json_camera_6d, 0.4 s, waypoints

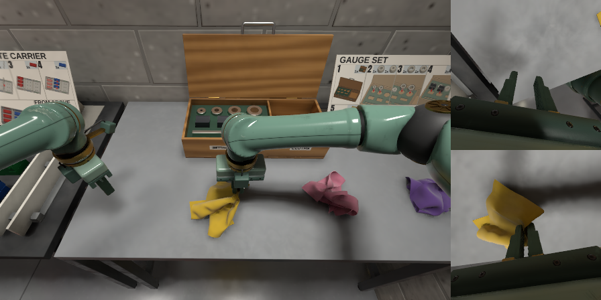R 34 103 577, -1 64 77, 100 -2 3, 8. L -306 89 542, 0 65 76, 76 49 -42, 30. Base. Head 0 50. Camera 603, 0 -64 -77
{"right": {"position": [0.034, 0.103, 0.577], "rotation": [-0.033, -0.765, 0.643, 0.999, -0.021, 0.027], "gripper": 0.008}, "left": {"position": [-0.306, 0.089, 0.542], "rotation": [0.649, -0.580, 0.491, 0.760, 0.495, -0.421], "gripper": 0.030}, "base": [0.000, 0.000, 0.000], "head": [-0.002, 0.872]}

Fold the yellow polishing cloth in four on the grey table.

{"right": {"position": [0.069, 0.116, 0.591], "rotation": [-0.031, -0.768, 0.639, 1.000, -0.020, 0.025], "gripper": 0.005}, "left": {"position": [-0.305, 0.089, 0.542], "rotation": [0.649, -0.580, 0.492, 0.761, 0.495, -0.420], "gripper": 0.030}, "base": [0.000, 0.000, 0.001], "head": [-0.002, 0.872]}
